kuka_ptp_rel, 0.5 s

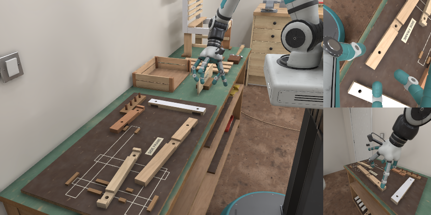R joints 34 18 134 43 49 -40, 400 -74 241, 14 53 -84, 88 -45 -15, 61, tips 0 -41 146, 111 -36 130, 22 30 145, -22 30 145, -111 -36 130. Torso joints 783. Base. Camera 307 1106 743, 22 -85 -47, -97 -23 -3

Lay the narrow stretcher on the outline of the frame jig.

PTP_REL {A1 -16.35, A2 -3.99, A3 -1.92, A4 -11.55, A5 -8.70, A6 19.33}
GRIP(68.3)
SET_middle({middle_x 1.9, middle_y 2.4, middle_z 0.9})
SET_ring({ring_x -1.9, ring_y 2.5, ring_z 0.9})
